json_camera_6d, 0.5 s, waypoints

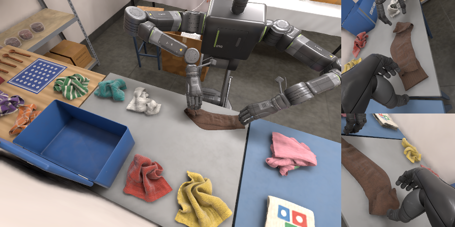R 128 -58 813, 3 65 76, 11 75 -65, 60, tips 15 9 124, 21 84 126, 4 84 125, -13 85 122, -27 86 110. L 381 21 775, 0 55 84, 100 -1 1, 55, tips 14 -12 125, 21 -82 125, 4 -82 126, -13 -82 122, -28 -85 109. Base. Camera 1514, 0 -54 -84
{"right": {"position": [0.128, -0.058, 0.813], "rotation": [0.993, -0.104, 0.055, 0.114, 0.754, -0.647], "gripper": 0.060, "thumb": [0.015, 0.009, 0.124], "index": [0.021, 0.084, 0.126], "middle": [0.004, 0.084, 0.125], "ring": [-0.013, 0.085, 0.122], "little": [-0.027, 0.086, 0.110]}, "left": {"position": [0.381, 0.021, 0.775], "rotation": [-0.015, -0.838, 0.546, 1.000, -0.014, 0.005], "gripper": 0.055, "thumb": [0.014, -0.012, 0.125], "index": [0.021, -0.082, 0.125], "middle": [0.004, -0.082, 0.126], "ring": [-0.013, -0.082, 0.122], "little": [-0.028, -0.085, 0.109]}, "base": [0.000, 0.000, 0.000]}

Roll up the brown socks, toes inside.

{"right": {"position": [0.123, -0.063, 0.817], "rotation": [0.778, -0.526, 0.343, 0.608, 0.491, -0.624], "gripper": 0.059, "thumb": [0.015, 0.009, 0.124], "index": [0.021, 0.084, 0.126], "middle": [0.004, 0.084, 0.125], "ring": [-0.013, 0.085, 0.122], "little": [-0.028, 0.086, 0.110]}, "left": {"position": [0.381, 0.020, 0.775], "rotation": [-0.015, -0.838, 0.546, 1.000, -0.015, 0.004], "gripper": 0.055, "thumb": [0.015, -0.011, 0.125], "index": [0.021, -0.082, 0.125], "middle": [0.004, -0.082, 0.126], "ring": [-0.012, -0.083, 0.122], "little": [-0.028, -0.085, 0.109]}, "base": [0.000, 0.000, 0.000]}
